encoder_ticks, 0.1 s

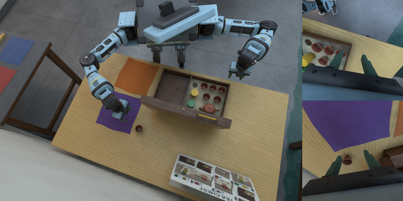R joints 131 46 -92 83 102 -82 -30, 611 -260 102, 9 22 -97, -92 39 1, 67. L joints 119 82 -66 122 101 -107 27, 394 404 145, 1 0 -100, 26 97 0, 55. Torso joints 313. Base. Camera 940 21 1222, -35 -11 -93, -1 99 -11
3539,2566,998,2992,3210,1111,1710,67,3408,2976,1303,3437,3192,826,2354,55,313,0,0,2048

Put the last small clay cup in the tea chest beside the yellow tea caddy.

3532,2474,990,2842,3209,1098,1617,67,3407,2976,1302,3436,3192,827,2353,55,313,0,0,2048
